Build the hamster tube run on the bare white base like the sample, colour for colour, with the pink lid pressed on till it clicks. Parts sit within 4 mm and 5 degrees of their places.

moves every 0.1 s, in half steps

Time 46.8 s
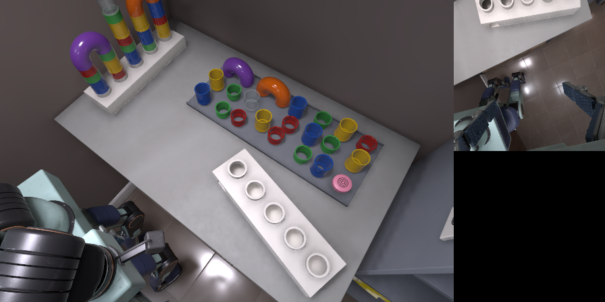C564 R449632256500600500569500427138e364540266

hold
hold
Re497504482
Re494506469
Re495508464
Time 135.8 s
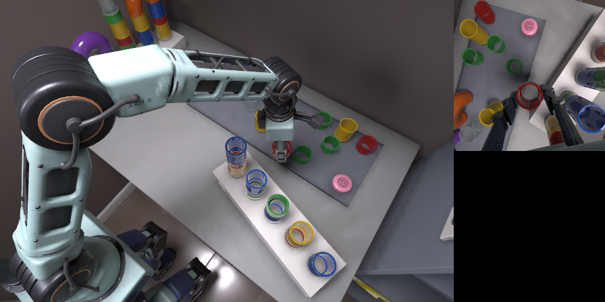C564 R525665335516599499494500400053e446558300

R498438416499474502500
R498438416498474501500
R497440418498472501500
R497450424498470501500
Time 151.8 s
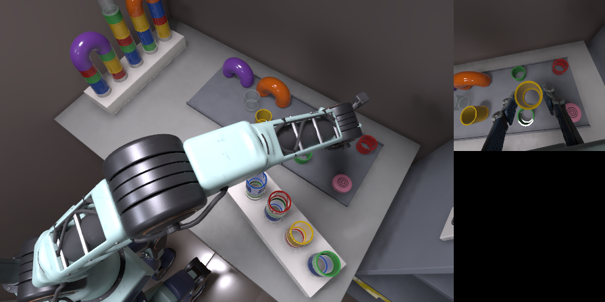C564 R559663348526585545587500451053e472567275

R449468462501460502500
R449470462501460502500
R451470463501460502500
R454474467501462502500
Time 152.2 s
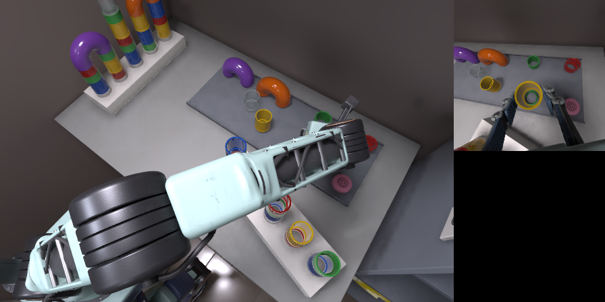C564 R549657340514585551597500474053e469563264

R453474465500464500500
R438472454500472500500
R423466444501482502500
R415464436499490502500
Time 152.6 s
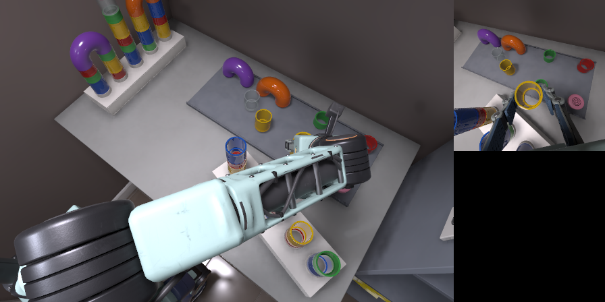C564 R534650330502585553600499498053e461556255

R415472436499494502500
R423484444499494502500
R440492454501494502500
R468498473
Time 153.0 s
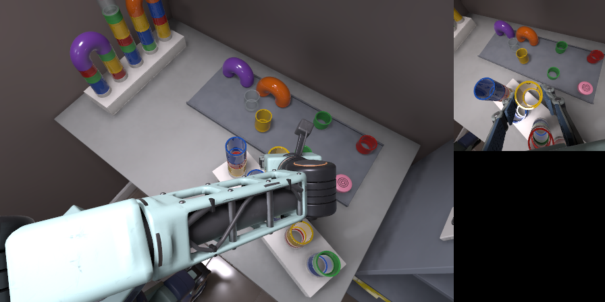C564 R518646318499585552600499503053e446547251

R490500492
hold
hold
R479500489
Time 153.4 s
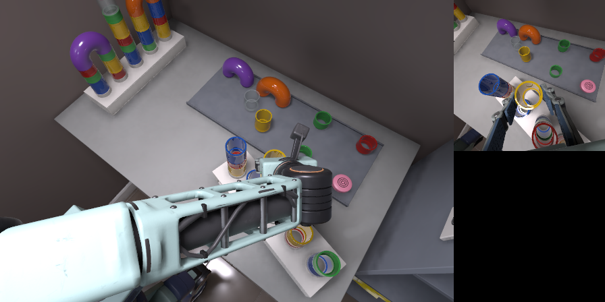C564 R517646317498585552600500503053e445547251

R457500478
R451500478
R460502482
R479508489
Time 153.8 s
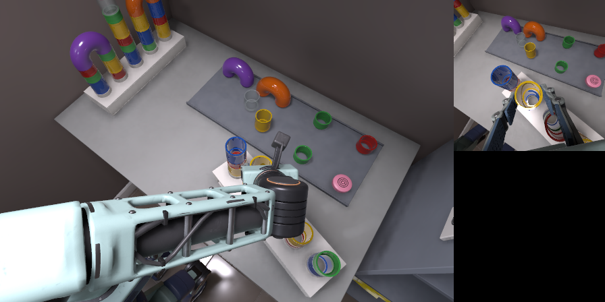C564 R507647313499585553600499503053e436543252

R493510496
R500514500
R500516500
R500516500
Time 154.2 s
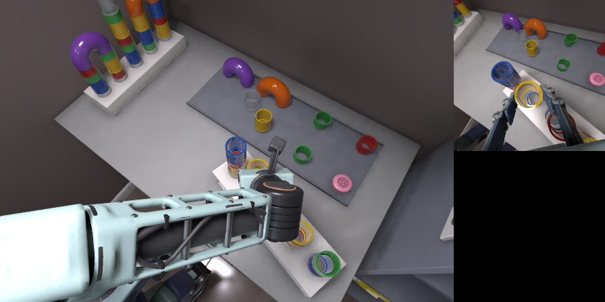C564 R507649312498585553600500503053e437544252

R500516500
hold
R499504498
R499502498
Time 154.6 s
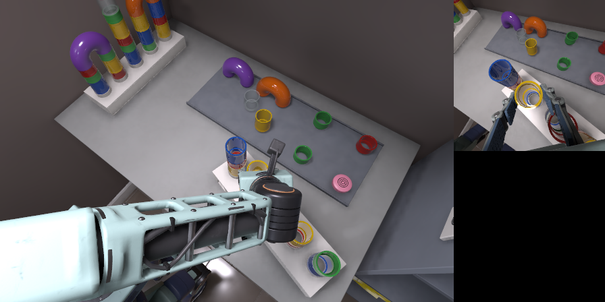C564 R507651312499585553600500503053e438544251

hold
R500502500499500502516
hold
R500502500500500500500
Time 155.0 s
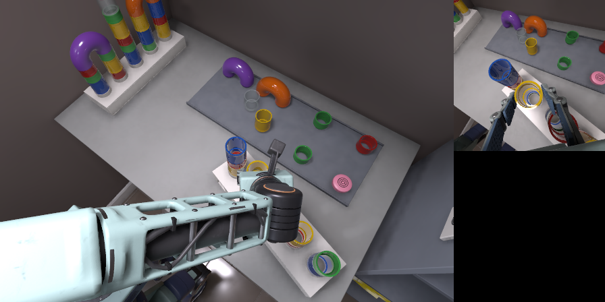C564 R507652312498585552600500503063e438544251

hold
hold
hold
R499494498
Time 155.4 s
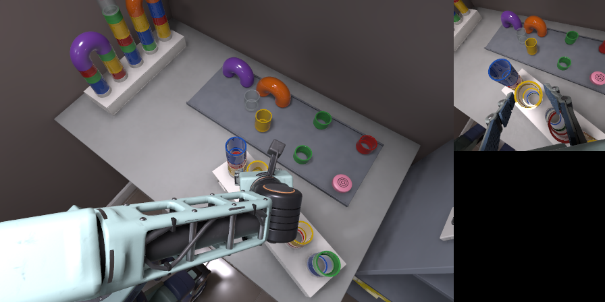C564 R507652312498585552600500503069e438544251

R501468487
R505438478
R518420483500504500500
R536424497498508501500
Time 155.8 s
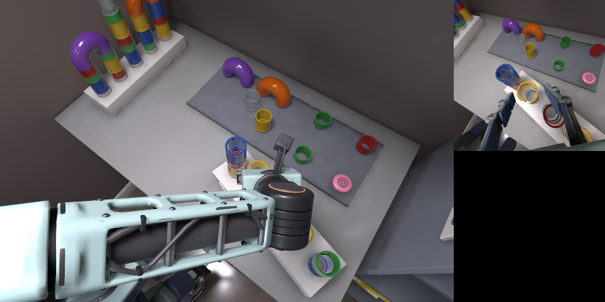C564 R509638309500585552600500501069e432542253

R562450525499518502500
R580482553499526502500
R582514569498524501500
R574532576498522501500
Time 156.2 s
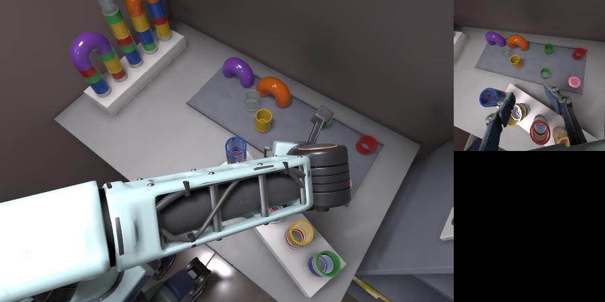C564 R525636320506586550599501485069e441545254

R568544577498526501500
R563552574498530499500
R557556576498532499500
R555560576498534499500
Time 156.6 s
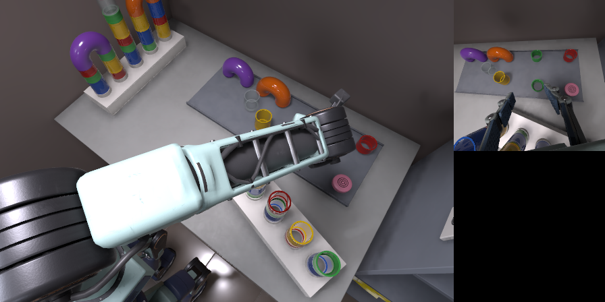C564 R539647336516588545593502463069e456552262

R553564575498534499500
R550566574498532499500
R550566574498530499500
R551568576498530499500
